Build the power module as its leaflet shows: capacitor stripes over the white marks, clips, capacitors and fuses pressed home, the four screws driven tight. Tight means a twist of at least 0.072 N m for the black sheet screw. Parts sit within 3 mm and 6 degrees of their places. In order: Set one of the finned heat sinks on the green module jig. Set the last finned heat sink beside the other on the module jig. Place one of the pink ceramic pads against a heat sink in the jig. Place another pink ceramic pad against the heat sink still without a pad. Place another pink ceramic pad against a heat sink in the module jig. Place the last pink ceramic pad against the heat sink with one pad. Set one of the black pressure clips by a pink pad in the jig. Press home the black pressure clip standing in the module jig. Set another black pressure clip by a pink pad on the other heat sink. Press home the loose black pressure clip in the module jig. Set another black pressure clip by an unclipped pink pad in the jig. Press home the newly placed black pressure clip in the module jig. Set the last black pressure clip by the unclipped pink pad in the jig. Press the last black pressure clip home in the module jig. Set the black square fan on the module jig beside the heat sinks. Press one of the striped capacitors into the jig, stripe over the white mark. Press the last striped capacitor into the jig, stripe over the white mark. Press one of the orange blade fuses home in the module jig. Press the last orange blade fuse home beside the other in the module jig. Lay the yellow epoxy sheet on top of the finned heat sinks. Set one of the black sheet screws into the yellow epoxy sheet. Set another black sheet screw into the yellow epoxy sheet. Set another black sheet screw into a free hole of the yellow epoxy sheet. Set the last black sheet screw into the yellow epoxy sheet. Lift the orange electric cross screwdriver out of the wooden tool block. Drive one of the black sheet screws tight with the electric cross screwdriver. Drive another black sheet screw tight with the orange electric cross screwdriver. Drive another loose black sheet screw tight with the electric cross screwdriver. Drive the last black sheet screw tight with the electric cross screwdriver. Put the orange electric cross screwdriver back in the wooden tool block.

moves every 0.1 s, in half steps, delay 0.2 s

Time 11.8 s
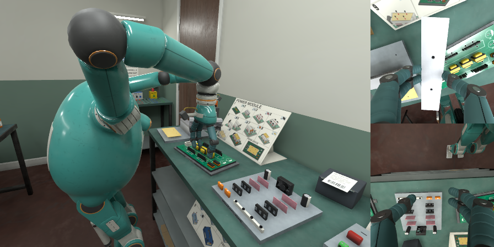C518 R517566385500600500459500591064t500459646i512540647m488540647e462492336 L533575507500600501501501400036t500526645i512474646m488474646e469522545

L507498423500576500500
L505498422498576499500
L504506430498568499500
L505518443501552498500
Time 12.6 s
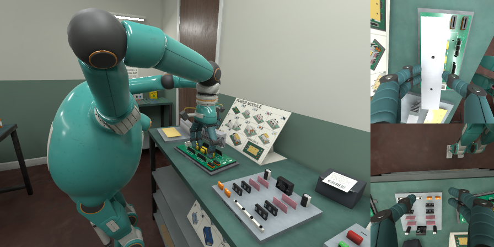C518 R517566385500600500459500591064t500459646i512540647m488540647e462492336 L535581477502600501417502445036t500526645i512474646m488474646e477526525

hold
hold
hold
L496512499
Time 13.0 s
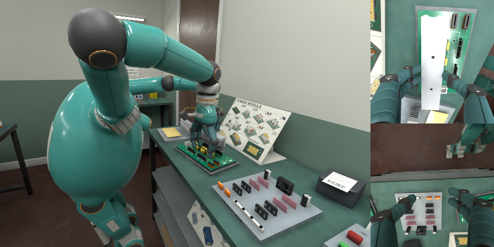C518 R517566385500600500459500591064t500459646i512540647m488540647e462492336 L536585477502600501416502445036t500526645i512474646m488474646e478529525

L494528500501502498500
L494534500
L498528499
L498520499
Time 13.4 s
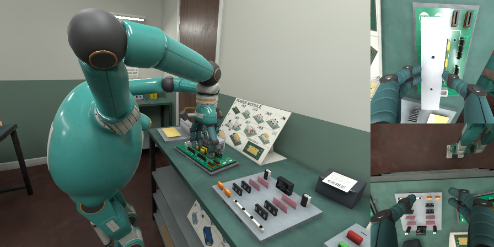C518 R517566385500600500459500591064t500459646i512540647m488540647e462492336 L535590477502600501416503446036t500526645i512474646m488474646e478531526

L498512499t500470488i500525491m500525491
L500508500
L500508500
hold
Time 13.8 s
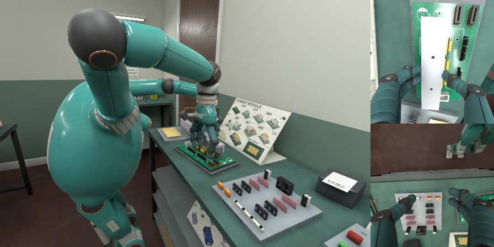C518 R517566385500600500459500591064t500459646i512540647m488540647e462492336 L535594477502600501416503446036t500526645i512474646m488474646e478534527

hold
L500502500t500478492i500519494m500519494
L502500501t500492498i500507499m500507499
Lt500501500i500499500m500499500
L502498501t500502500i500498500m500498500
L502494501t500503500i500497500m500497500
